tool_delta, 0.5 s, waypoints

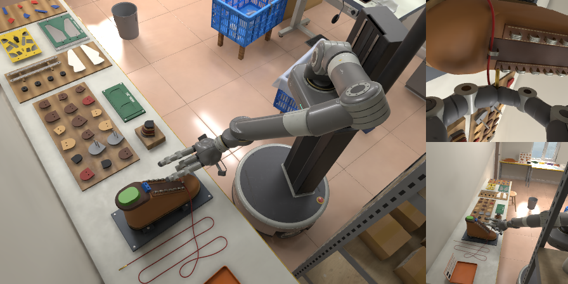R -69 1007 566, -77 59 -24, -42 -76 -50, 0, tips 0 -11 159, 30 110 169, 0 8 161, -30 106 171. Base. Camera 1128, 4 82 57, 100 -5 0

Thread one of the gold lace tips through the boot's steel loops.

R525518512499499500500t500503498i500503497m500494497r500499501 B500500500
